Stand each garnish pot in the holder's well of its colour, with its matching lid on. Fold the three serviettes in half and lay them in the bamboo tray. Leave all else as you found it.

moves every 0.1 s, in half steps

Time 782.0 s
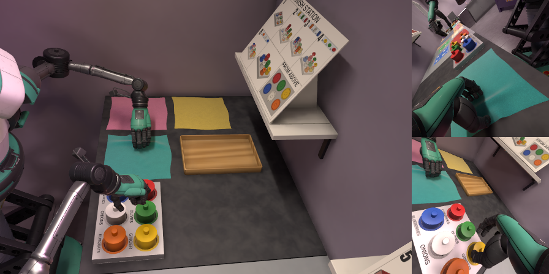C539 R464690402500600500578500563040t515520624i523575626m506575625r490540566l479539559e419667309 L451724506500600499488501599049t515486624i521421625m504422625r487422622l472420609e370665545

Li500504500
hold
hold
Lt500500501i500505500
Lt501499501
Lm500500501
Lt501498500m500501500
Li499506500
hold
Lt500497500
Li500506499
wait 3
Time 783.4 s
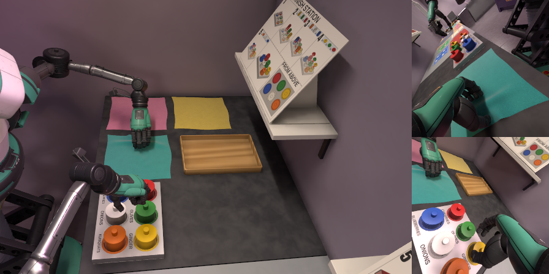C539 R464690402500600500578500563040t515520624i523575626m506575625r490540566l479539559e419667309 L451724506500600499488501599047t515484625i521423625m504422625r487422622l472420609e370665545

Lt500498499
hold
Lt500497499
hold
Lt500501500
hold
hold
Li500503500
Lt500501501
hold
hold
Lt500502500
hold
Li500502500
Lt500502500
Lt500502500
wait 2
Lt500502500
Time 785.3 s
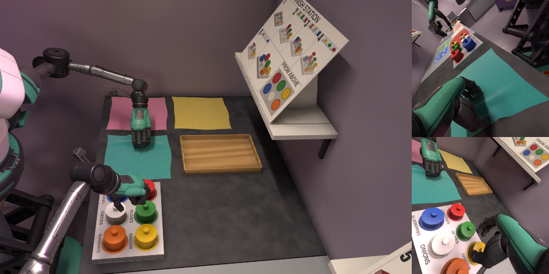C539 R464690402500600500578500563040t515520624i523575626m506575625r490540566l479539559e419667309 L451724506500600499488501599046t515484624i521423625m504423625r487422622l472420609e370665545

hold
Li500501500
hold
hold
hold
Lt500501501
hold
hold
Li500501500
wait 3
Lt500501499
hold
hold
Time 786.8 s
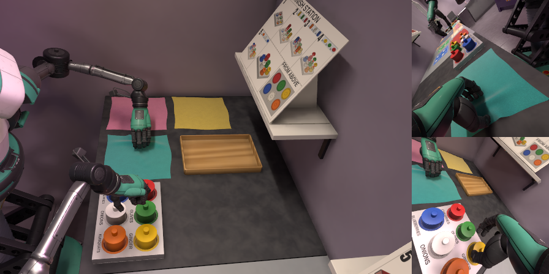C539 R464690402500600500578500563040t515520624i523575626m506575625r490540566l479539559e419667309 L451724506500600499488501599046t515484624i521423625m504422625r487422622l472420609e370665545

hold
hold
Lt500499500
hold
hold
L499506502
Li500500501
Lt500500501
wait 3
Lt500500499
Li501500499
hold
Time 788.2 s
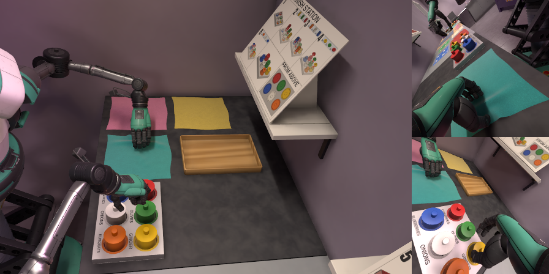C539 R464690402500600500578500563040t515520624i523575626m506575625r490540566l479539559e419667309 L451724506500600499488501599046t515483624i521423625m504422625r487422622l472420609e370665545

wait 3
Lt500500501
Li500500501
hold
L499506502502502501500
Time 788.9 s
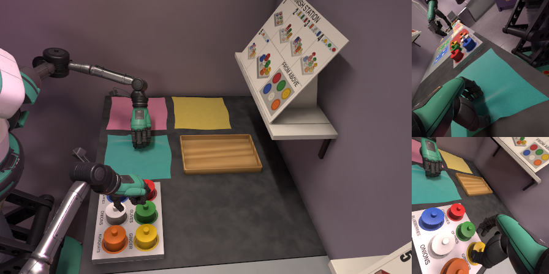C539 R464690402500600500578500563040t515520624i523575626m506575625r490540566l479539559e419667309 L451724506500600499488501599046t515483625i521423626m504422625r487422622l472420609e370665545

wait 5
Lt500501499
hold
hold
hold
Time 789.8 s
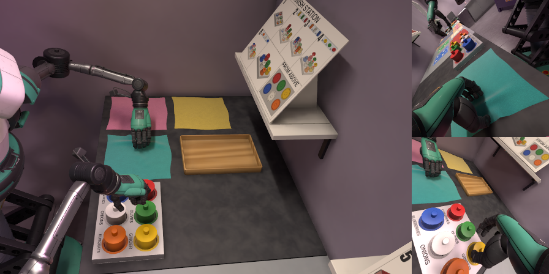C539 R464690402500600500578500563040t515520624i523575626m506575625r490540566l479539559e419667309 L451724506500600499489501599047t515484624i521422625m504422625r487422622l472420609e370665545

Li500501499
hold
hold
hold
hold
Li500501501
hold
hold
hold
hold
hold
Li500502500
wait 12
Lt500497500i500505500m500504500r500504500l500503500
Lt500491500m500505500r500505500l500504500
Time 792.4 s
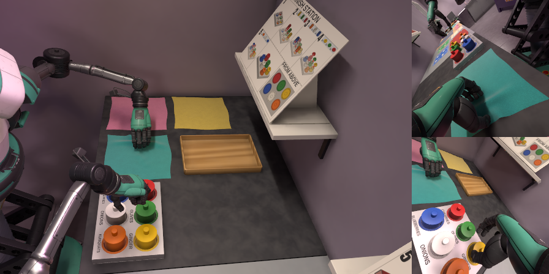C539 R464690402500600500578500563040t515520624i523575626m506575625r490540566l479539559e419667309 L451724506500600499489501599044t515483624i521423626m504424625r487424622l472422609e370665545

Lt500496500i500505500r500505500l500504500
Lt500496500i500506499m500505500r500505500l500504500
Lt500497500m500505500r500504500l500505500
Li500501499r500503500
